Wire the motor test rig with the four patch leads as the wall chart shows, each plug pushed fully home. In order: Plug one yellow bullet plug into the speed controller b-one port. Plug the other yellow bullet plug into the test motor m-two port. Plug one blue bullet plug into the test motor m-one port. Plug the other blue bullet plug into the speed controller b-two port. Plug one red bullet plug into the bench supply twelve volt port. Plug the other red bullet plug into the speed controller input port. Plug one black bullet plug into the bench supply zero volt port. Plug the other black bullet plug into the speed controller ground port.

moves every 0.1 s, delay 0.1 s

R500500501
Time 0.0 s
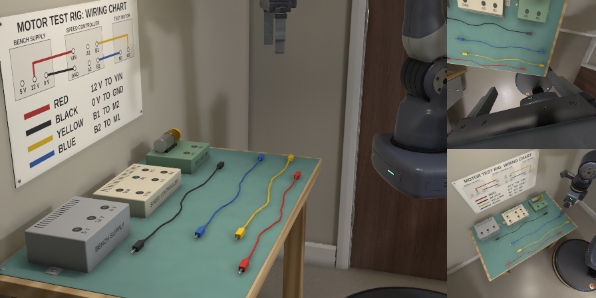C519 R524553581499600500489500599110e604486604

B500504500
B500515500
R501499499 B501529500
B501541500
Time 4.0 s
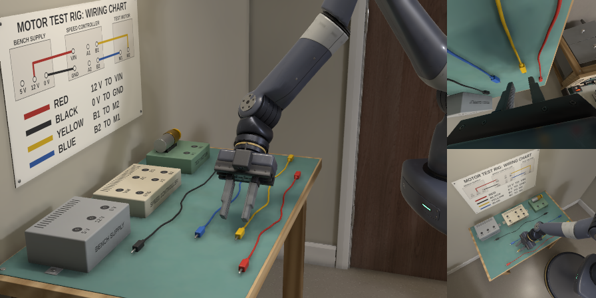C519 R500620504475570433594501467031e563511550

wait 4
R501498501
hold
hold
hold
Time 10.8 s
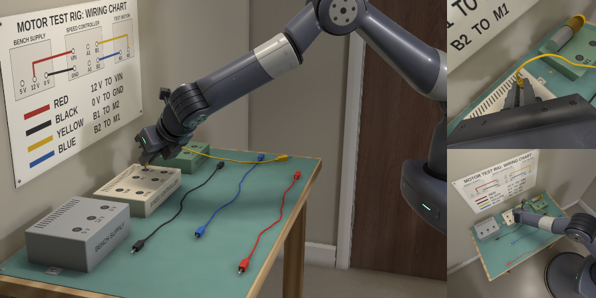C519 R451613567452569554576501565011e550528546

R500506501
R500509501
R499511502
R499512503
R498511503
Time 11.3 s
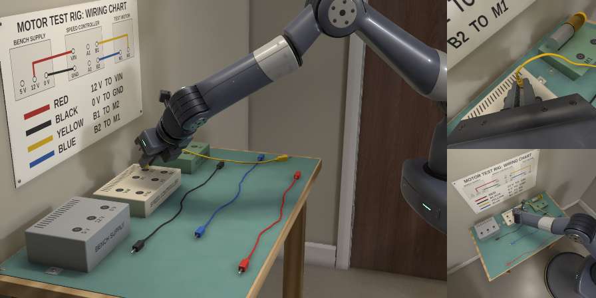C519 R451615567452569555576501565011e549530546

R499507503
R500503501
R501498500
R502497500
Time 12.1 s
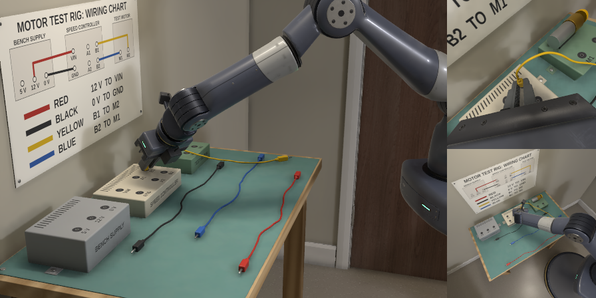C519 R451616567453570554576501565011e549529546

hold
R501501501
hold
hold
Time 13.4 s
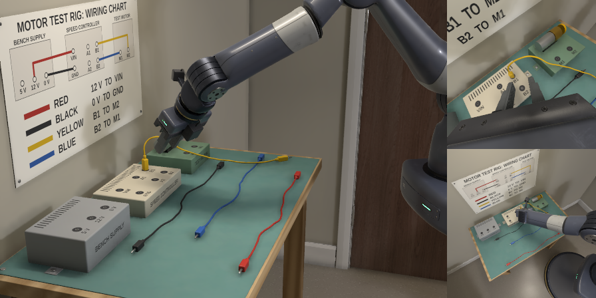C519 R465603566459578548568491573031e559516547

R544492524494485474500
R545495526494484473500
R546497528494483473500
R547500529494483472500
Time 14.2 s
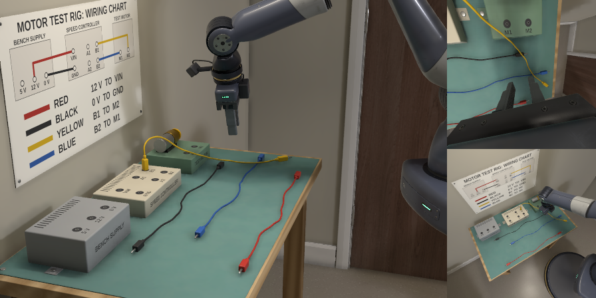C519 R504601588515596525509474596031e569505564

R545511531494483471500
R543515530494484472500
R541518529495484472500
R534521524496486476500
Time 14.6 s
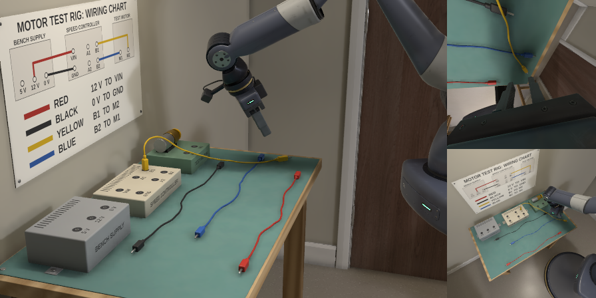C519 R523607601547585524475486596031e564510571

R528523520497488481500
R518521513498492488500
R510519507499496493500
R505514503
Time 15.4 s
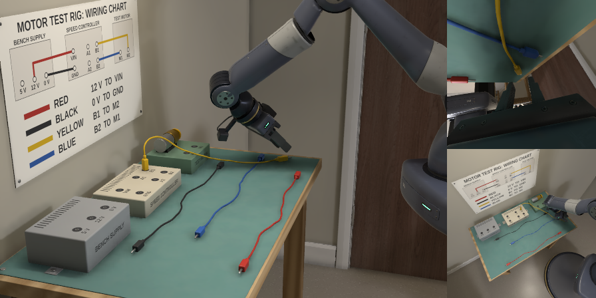C519 R534620609564571530458500591031e556521576

hold
R500504499500500500491
R499509499
R500512500
R501513500500499500500
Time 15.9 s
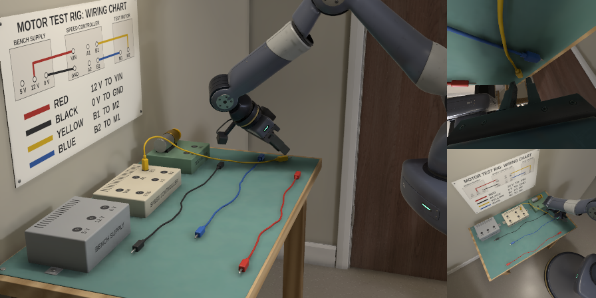C519 R534622609564571530458500591022e555522576

R501509500
R500505500500500500500
R500501500
hold
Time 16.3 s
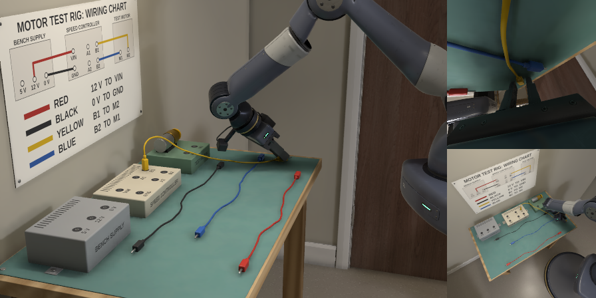C519 R534626609564571530457500590022e553525577

R501499500500500500478
hold
hold
hold
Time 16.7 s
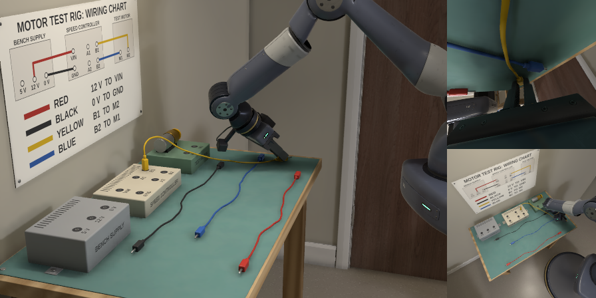C519 R534626609564571530457500590011e553525577

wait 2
R500491500499500502500
R498482500498500505500
R493475500494500511500
R487471500491500518500
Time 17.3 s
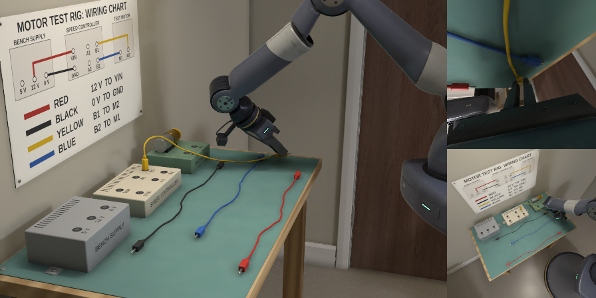C519 R533622609561573529457500590011e555521576

R480469501489500523500
R473470501487500526500
R467475500486500528500
R463480500486500528500
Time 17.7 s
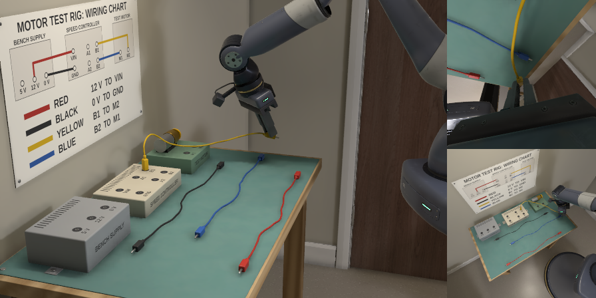C519 R524610609534593516457500590011e569508578

R460484500487499528500
R459489500487499528500
R458493499486500528500
R458495500486500528500
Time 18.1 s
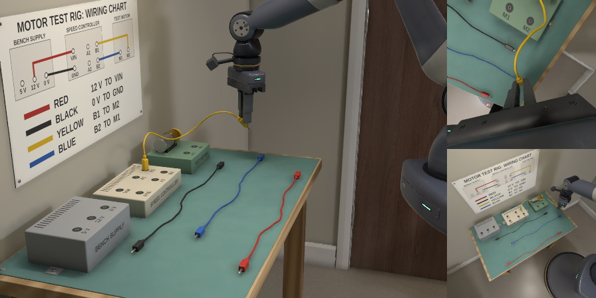C519 R507603609493600497456500590011e577502581

R458500500486500528500
R460504499487500527500
R465508499489500523500
R473511500491500518500
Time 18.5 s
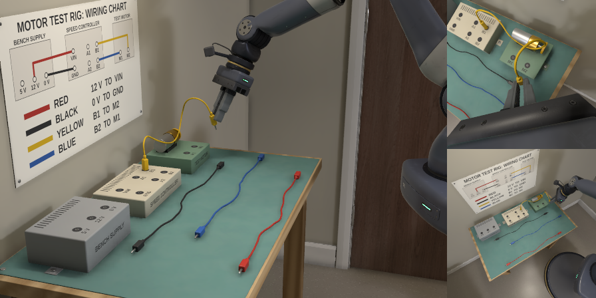C519 R489602609454586477456500590011e576506587

R481514500494500513500
R488514499496500508500
R494511499498500504500
R498507499499500502500
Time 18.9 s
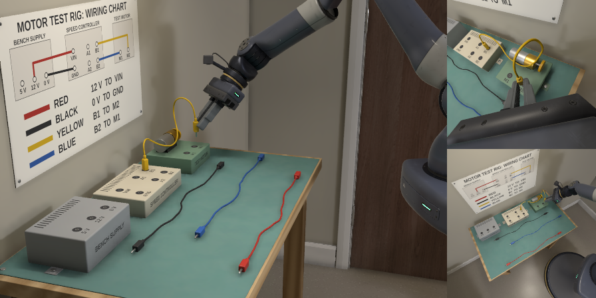C519 R479607609438572470456499590011e571512593

R500503499
hold
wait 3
R500499499
R500499498
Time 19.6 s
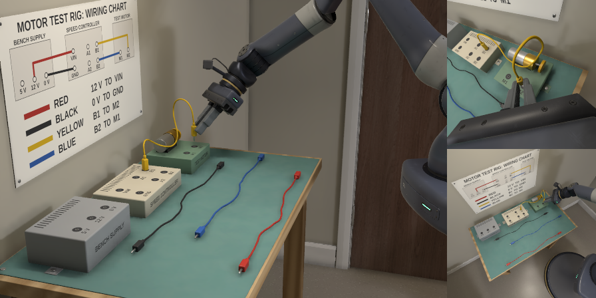C519 R478609609437571469456499590011e570514593

hold
hold
hold
R501504500
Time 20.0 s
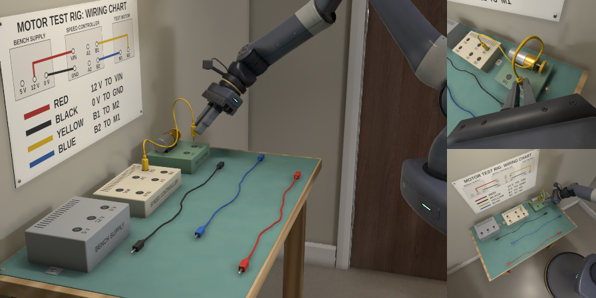C519 R478609609437571469456499590011e570513593

R502508500
R502508501
R501506500
R500505500
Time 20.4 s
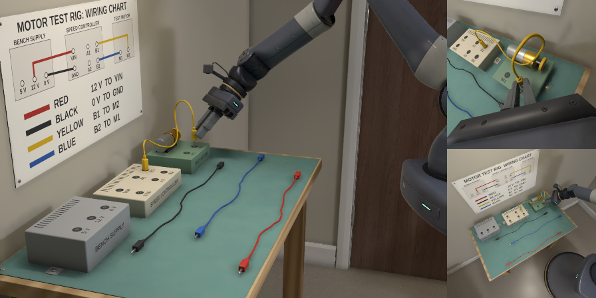C519 R479613609437571469456499590011e569515594

R501505500
R501503500
hold
hold
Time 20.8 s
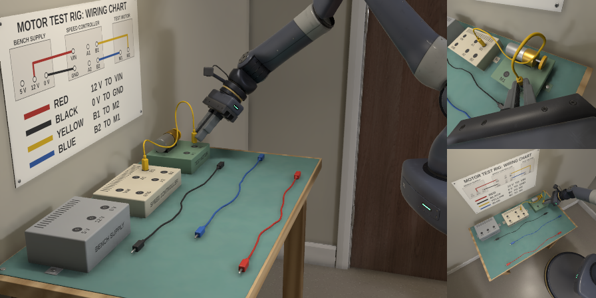C519 R479614609437571469456499590011e568516595

R500505499
R499509499
R498511498
R498511498
R497511498500500499500
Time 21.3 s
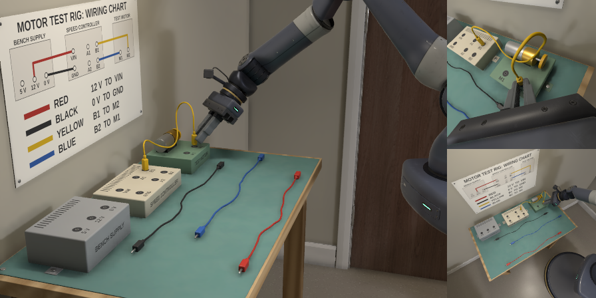C519 R479615609436571469456499590011e567517595

R498507498
R500502499
R501498500
R502497500
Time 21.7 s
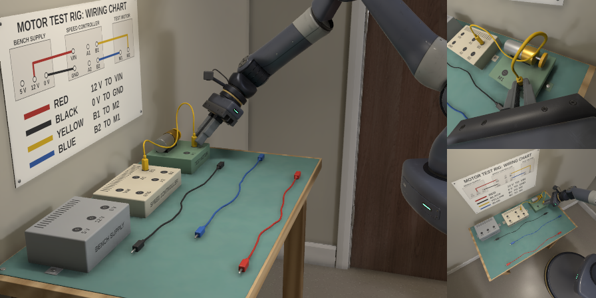C519 R478616609437571469456500590011e567517595

hold
hold
R501498500500500500513
R501499500
hold
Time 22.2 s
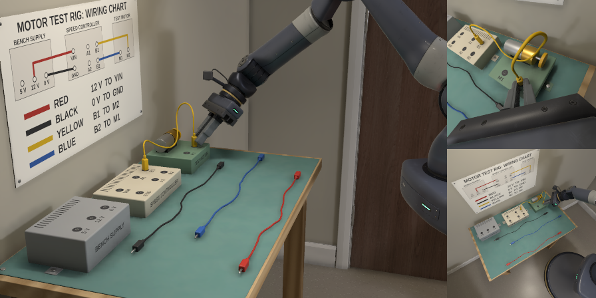C519 R478616609437571469456500590012e567517595

R501500499
hold
hold
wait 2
R506493503500500500507
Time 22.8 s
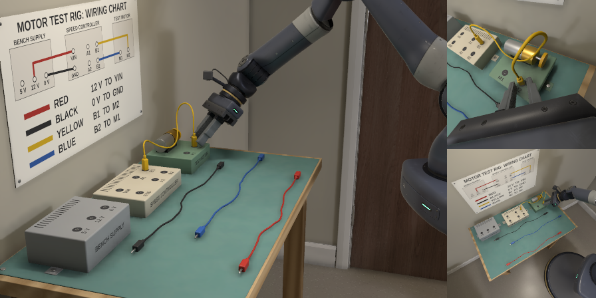C519 R479616609437571469456500590024e567517595

R513485506501499500500
R519477508505497496500
R522474508510495491500
R524478506516492486500
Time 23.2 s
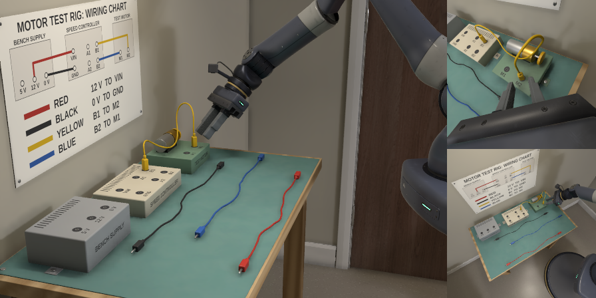C519 R483610611439574470454498589031e572512594

R526486504521489481500
R528493502524488479500
R530497502525488479500
R531502501525488478500
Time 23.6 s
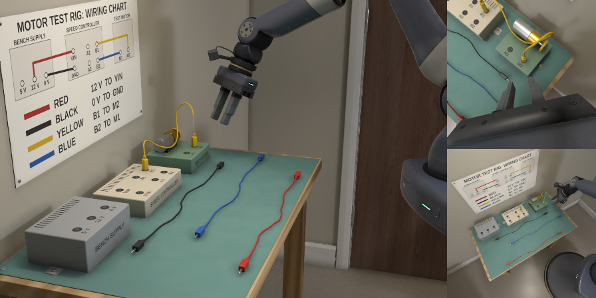C519 R495604613464592487439487579031e577504586

R530506500525488478500
R528509499524488479500
R527511499524488479500
R526514499525487478500
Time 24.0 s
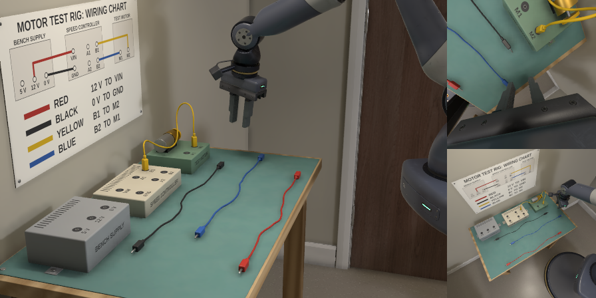C519 R507606613495598519422484560031e576502577

R524516498525488479500
R519516498522489481500
R515515499519491484500
R511515499514493488500
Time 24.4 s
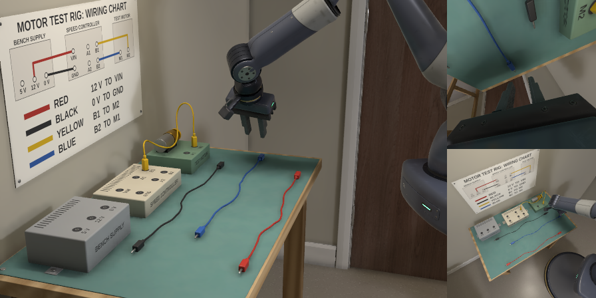C519 R517613612517584552409493541031e568507570

R507514499509495492500
R505511499505497496500
R504507500503499498500
hold
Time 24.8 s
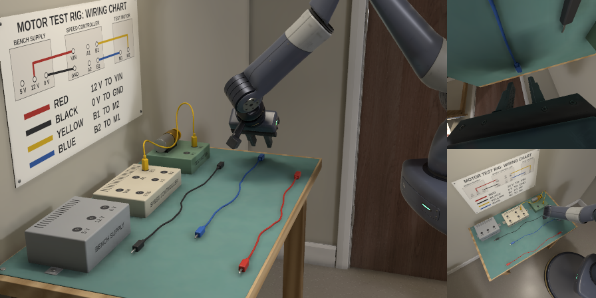C519 R520619612522572566405500533031e561513566

hold
hold
hold
R499507499500500500491
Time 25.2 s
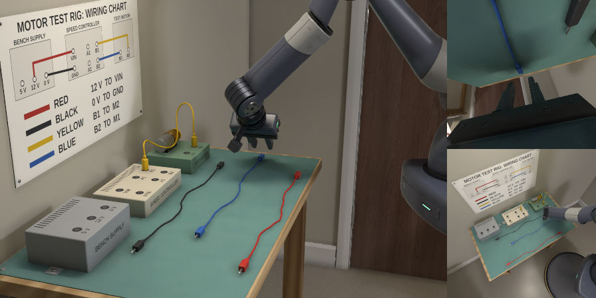C519 R521620612523571567405500533031e560514566

R497513498
R498515499
R500513500
R501509500
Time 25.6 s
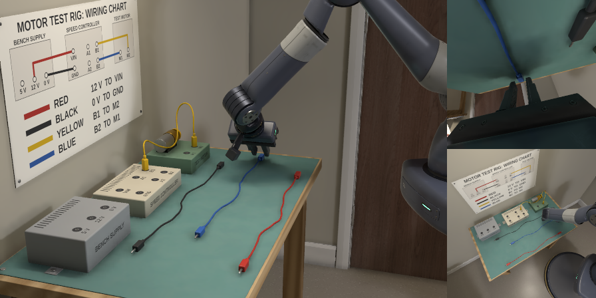C519 R520625611523570567405500533022e557517566

R500504500
R500501500
hold
R501500500500500500478
hold
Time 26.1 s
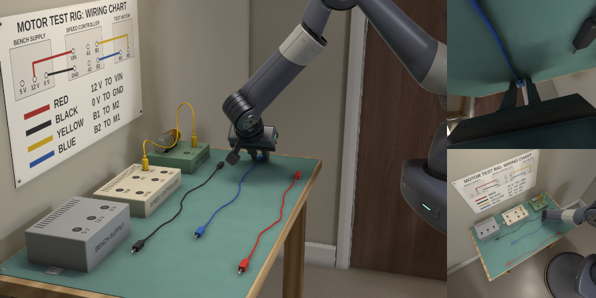C519 R520627611523570567405500533022e556519566

hold
hold
hold
hold
hold
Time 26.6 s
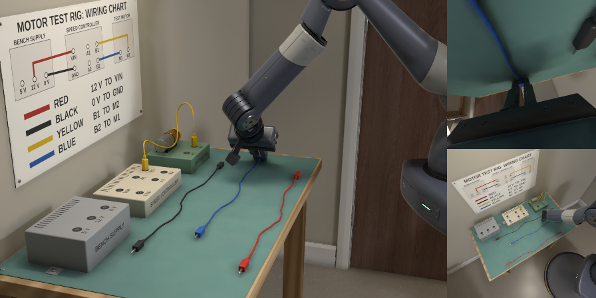C519 R520627611523570567405500532011e556519566

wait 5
R501499501
hold
hold
hold
R500491500498501502500
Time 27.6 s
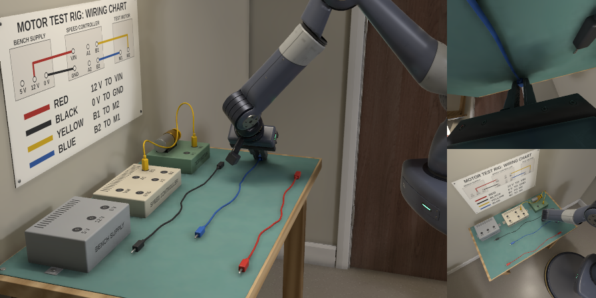C519 R520627612523570567405500533011e556519566

R498483500495503505500
R495476499491507511500
R491472497487510516500
R486471495483512519500
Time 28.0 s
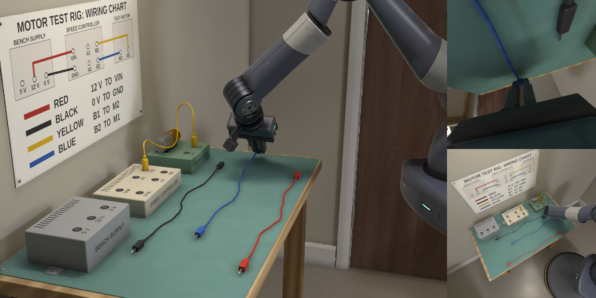C519 R518621611520577560408495538011e561513568

R481473494481514520500
R476476492480515521500
R473480491480515522500
R470483490481514522500
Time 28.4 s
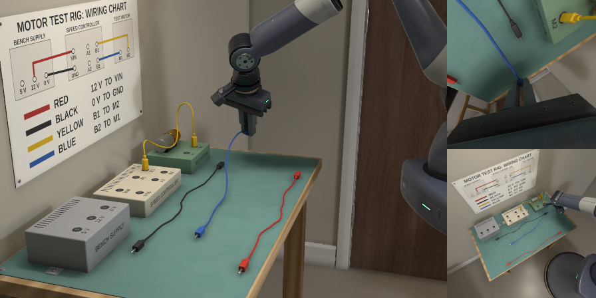C519 R510609608504594534421482559011e572504572

R469486489481514522500
R468490489481514522500
R467493489480514522500
R467496488480515522500
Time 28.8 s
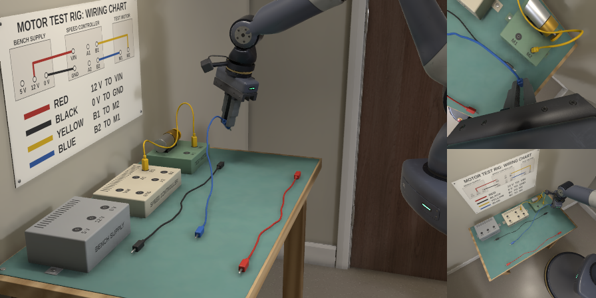C519 R496603604476597509444479580011e577501576

R467500488480515522500
R470504488482513520500
R475506490485511518500
R480509493488509514500
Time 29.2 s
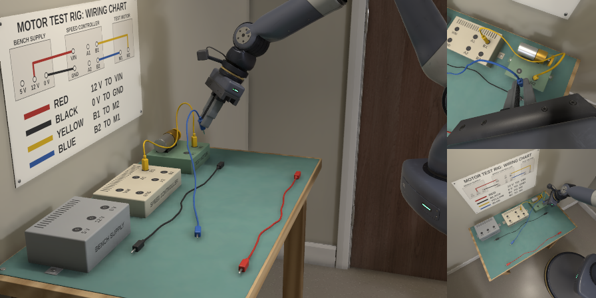C519 R482602599446584491468490594011e575503579

R486511495491507510500
R491512496494504507500
R495511497497502504500
R498509498498502502500
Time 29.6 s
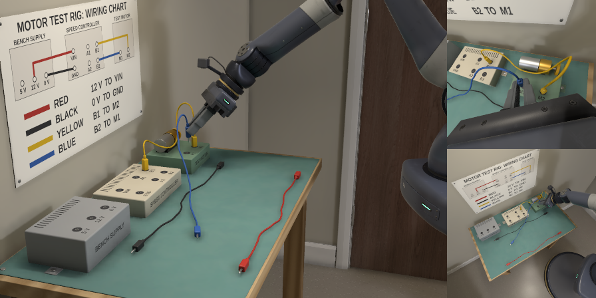C519 R474606597432572487480499598011e571507581

R500505499
hold
hold
hold
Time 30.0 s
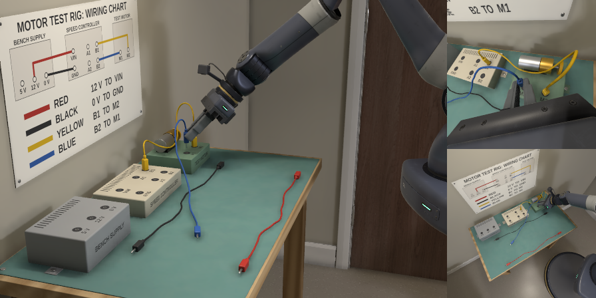C519 R474609596430571487481500598011e569509582

R501503500500500501500
R501507500500500502500
R501508500
R501505500
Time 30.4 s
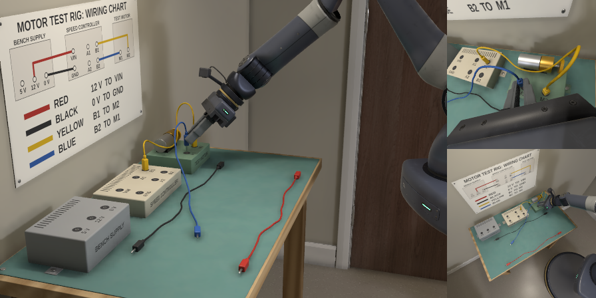C519 R474611596429569487481500598011e568510582

R501504500
R501505500
hold
R501502500
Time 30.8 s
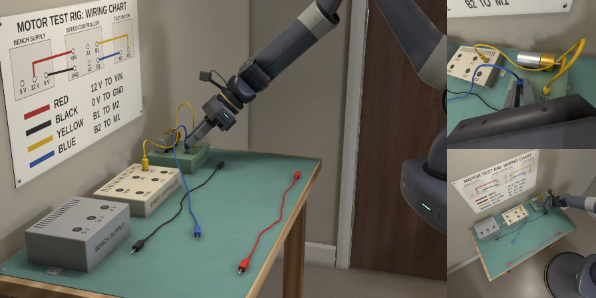C519 R474613596429569486481500598011e567511583

hold
hold
R500505500
R500509500
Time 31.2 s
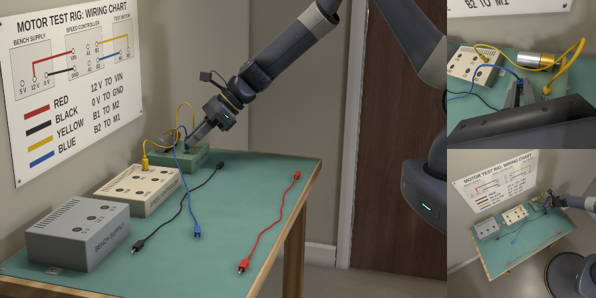C519 R474613596429569486481500598011e567511583

R499511500
R498511499
R497511499
R498507499
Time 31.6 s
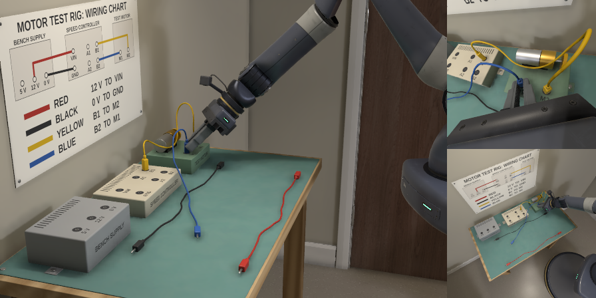C519 R474616596429569486481500598011e566512583

R500502500
R502498500
R502497500
hold
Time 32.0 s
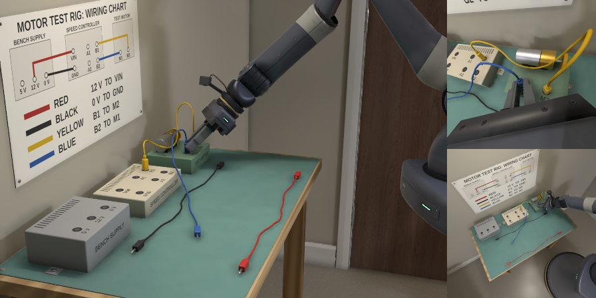C519 R474616596429569487481500598011e566512583

R502497500
hold
R502497500500500500513
R502498500
R501499500
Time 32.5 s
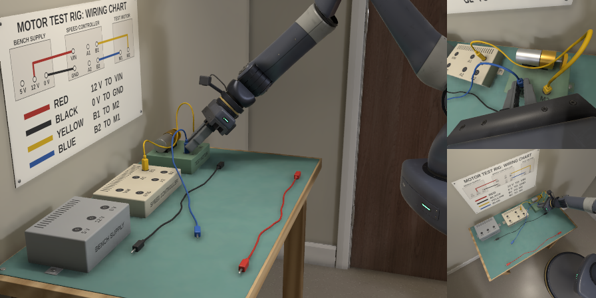C519 R474616596429570487482500598017e566512583

R500501500
hold
hold
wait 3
R507493502500500500507
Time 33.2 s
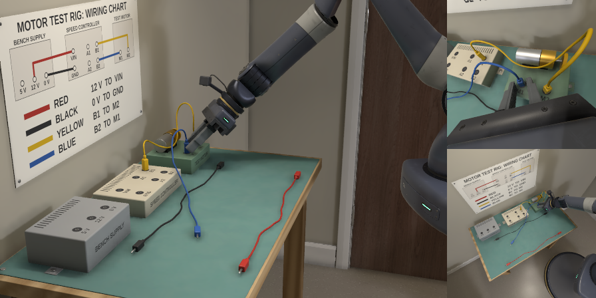C519 R474616596429570487481500598024e566512583

R514485502
R518477497498502498500
R518474491497504496500
R513478483495505493500
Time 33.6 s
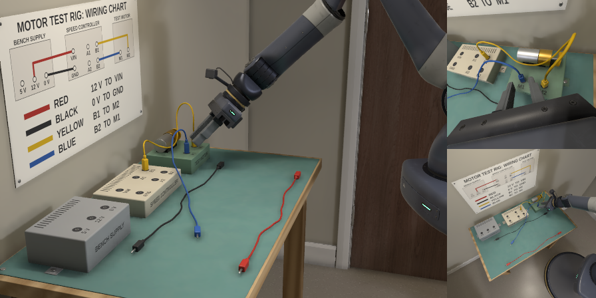C519 R479610596430570487483501599031e571507582

R508485477493507491500
R505490476492509490500
R504492476492510489500
R504494475491511488500
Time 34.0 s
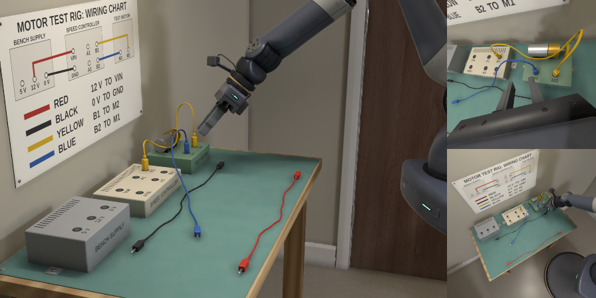C519 R483603587437577487494512599031e577501575

R503495472490512487500
R503496467489514485500
R502497461487516483500
R502498456485518481500
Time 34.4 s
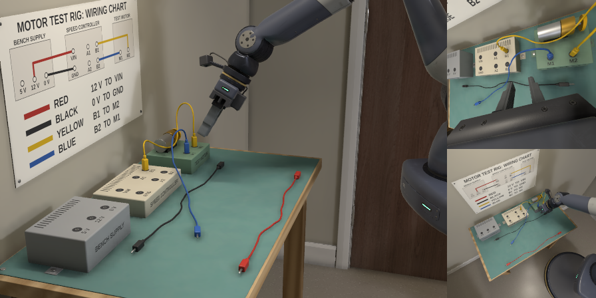C519 R484601575451586485516526595031e577500569

R502499453484520479500
R501500451484520479500
R501502450483520478500
R500504451483520478500
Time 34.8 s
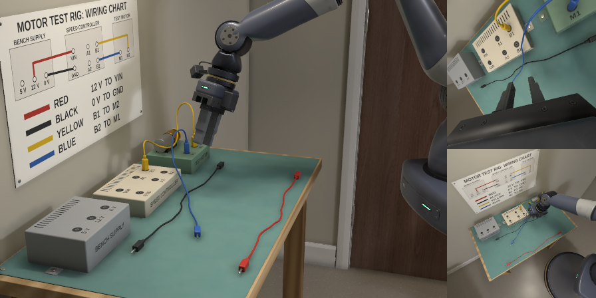C519 R484600554472593475551536578031e571503563

R499506452483521479500
R499508451482521479500
R499510453482520479500
R499513454483520478500
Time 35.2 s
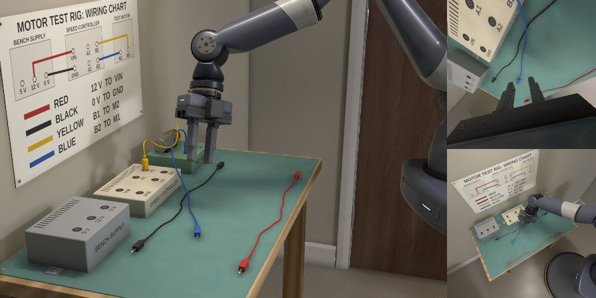C519 R483603533492590457582531548031e562511558

R499516455483520479500
R499519462485517482500
R499521470488514485500
R499520481492510491500
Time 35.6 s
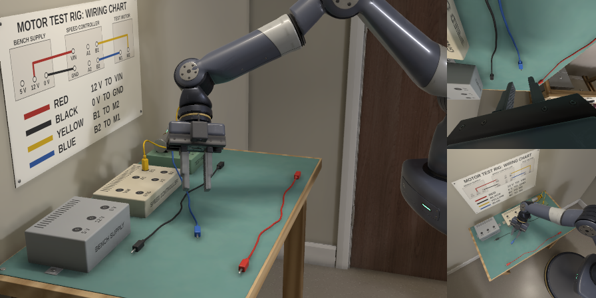C519 R482611513503577437598509516031e552523554

R500519489495506495500
R501513495497503498500
R500507498498502499500
R500503500
